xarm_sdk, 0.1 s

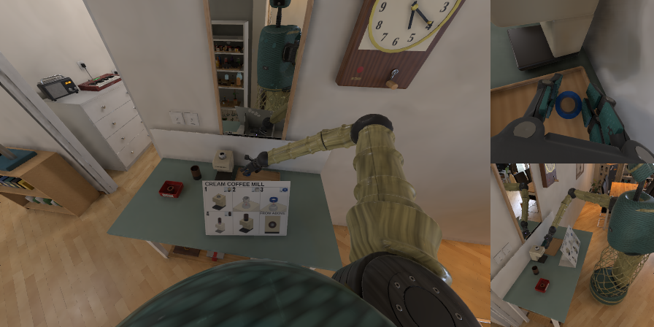R 834 -315 825, 54 26 -80, 43 -90 0, 45. Base. Head -21 44. Camera 127 -31 1628, 67 -26 -70, -36 -93 0
arm.set_servo_cartesian([834.3, -314.9, 825.4, -179.7, -37.0, 25.2])
arm.set_gripper_position(345)
base.move(0.0, 0.0, 0.0)
head.move(-21.3, 44.2)

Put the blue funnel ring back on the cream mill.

arm.set_servo_cartesian([841.5, -302.3, 870.0, -179.9, -37.0, 22.2])
arm.set_gripper_position(276)
head.move(-21.2, 44.2)
